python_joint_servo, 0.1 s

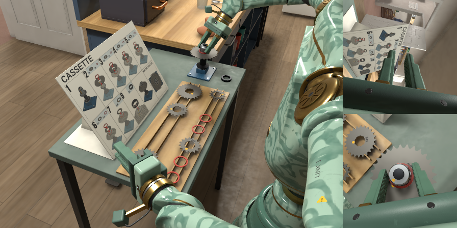R joints 64 79 -71 99 -86 57 -61, 486 -374 122, 37 49 -79, 80 -60 0, 41. L joints 38 99 -72 125 -88 -42 93, 439 354 229, 88 -47 -1, 0 -1 100, 17. Torso joints 367. Base. Camera 152 741 734, 30 -70 -64, -92 -40 1
right.servo_j([1.109, 1.374, -1.239, 1.719, -1.508, 0.998, -1.069])
right.gripper.move(0.041)
left.servo_j([0.659, 1.728, -1.258, 2.185, -1.535, -0.736, 1.616])
left.gripper.move(0.017)
torso.move(0.367)
base.move(0.000, 0.000, 0.000)

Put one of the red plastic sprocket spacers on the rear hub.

right.servo_j([1.163, 1.379, -1.315, 1.719, -1.483, 0.971, -1.074])
right.gripper.move(0.039)
left.servo_j([0.659, 1.729, -1.258, 2.186, -1.534, -0.737, 1.616])
